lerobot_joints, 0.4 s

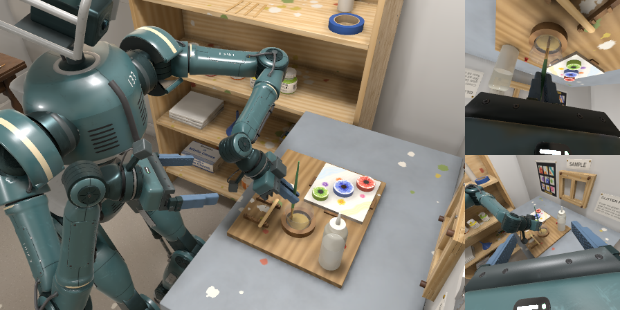R joints 38 23 -7 139 -113 91 5, 397 -78 1170, 51 77 -38, 84 -54 3, 110. L joints 82 36 -98 117 -143 95 -73, 501 160 948, 64 27 -72, -39 92 1, 8. Torso joints 410. Base. Camera 753 -503 1726, -40 62 -67, 85 52 -3
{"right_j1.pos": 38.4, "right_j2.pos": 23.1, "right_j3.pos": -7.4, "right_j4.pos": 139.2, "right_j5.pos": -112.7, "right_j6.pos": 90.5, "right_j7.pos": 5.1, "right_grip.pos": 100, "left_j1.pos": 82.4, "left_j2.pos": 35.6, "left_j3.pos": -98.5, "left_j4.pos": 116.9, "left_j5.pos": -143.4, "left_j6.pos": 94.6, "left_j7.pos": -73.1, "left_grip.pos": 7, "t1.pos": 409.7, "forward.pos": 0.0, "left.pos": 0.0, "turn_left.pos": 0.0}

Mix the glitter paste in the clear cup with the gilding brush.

{"right_j1.pos": 38.4, "right_j2.pos": 23.1, "right_j3.pos": -7.5, "right_j4.pos": 139.3, "right_j5.pos": -112.7, "right_j6.pos": 90.5, "right_j7.pos": 5.2, "right_grip.pos": 100, "left_j1.pos": 83.0, "left_j2.pos": 34.3, "left_j3.pos": -98.0, "left_j4.pos": 110.6, "left_j5.pos": -142.7, "left_j6.pos": 90.8, "left_j7.pos": -76.6, "left_grip.pos": 0, "t1.pos": 409.8, "forward.pos": 0.0, "left.pos": 0.1, "turn_left.pos": 0.0}
